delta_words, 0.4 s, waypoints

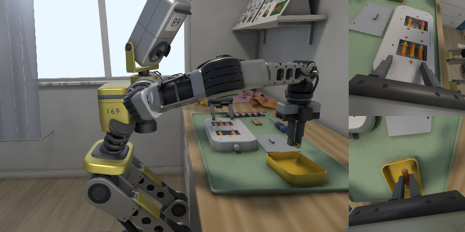R 355 294 739, 0 100 0, 99 0 15, 13. L 207 320 1115, 1 65 -76, -100 0 -2, 70. Base. Camera 383, -1 27 96, 100 2 0

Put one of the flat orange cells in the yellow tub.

R right 8 down 16 near 8 ccw 1 close 13 L left 1 down 9 tipaway 1 B500500500
